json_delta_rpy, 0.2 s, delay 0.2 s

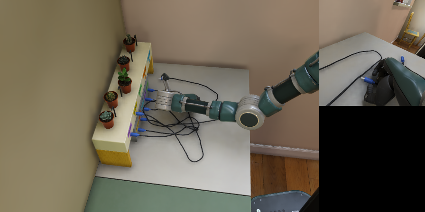R 452 -449 13, 0 -45 -89, -100 -1 0, 14, tips 18 26 106, 17 67 108, 6 43 74, -10 40 66, -22 39 60. Base. Camera 633 421 1134, -4 -61 -79, -99 14 -5

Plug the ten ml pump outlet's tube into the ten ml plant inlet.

{"arm": {"position": {"x": 0.1, "y": 0.1, "z": -4.0}, "grip": 0.06, "thumb": {"thumb_x": 0.0, "thumb_y": 1.0, "thumb_z": 0.0}, "index": {"index_x": 0.7, "index_y": -2.5, "index_z": 0.1}}}
